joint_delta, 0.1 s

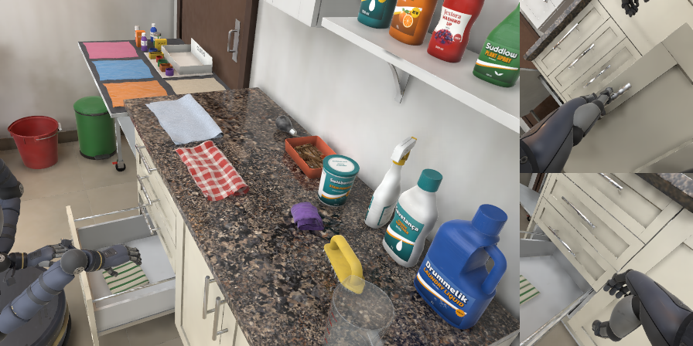R joints -5 17 17 134 -139 76 165, 456 -262 404, 32 12 -94, 88 32 34, 57, tips 15 11 124, 21 83 125, 4 83 125, -13 83 121, -28 85 109. L joints 16 22 -108 98 -65 -99 110, 283 28 179, 64 -1 -77, -77 2 -64, 0, tips 64 -96 80, 23 -81 105, 5 -84 111, -13 -79 106, -36 -114 95. Torso joints 362. Base. Camera 269 -1289 1509, 45 69 -56, 87 -47 12

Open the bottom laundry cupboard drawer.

R500500500501500500500500t500500500i500500500m500500500r500499500l500500500 L495501498506499496494500t500500500i500501500m500500500r501501499l500500500 B500500500
